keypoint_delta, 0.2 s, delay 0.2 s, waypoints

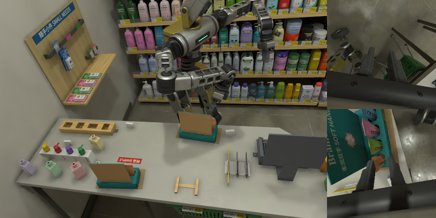R 110 862 883, -38 92 -9, 29 21 93, 26. L 484 878 1259, 4 98 -21, 20 -21 -96, 26. Base. Camera 1027, -10 68 72, 99 15 0

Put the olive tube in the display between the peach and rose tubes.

R546479520495496488504502513 L500500500500500500500500500 B500500500
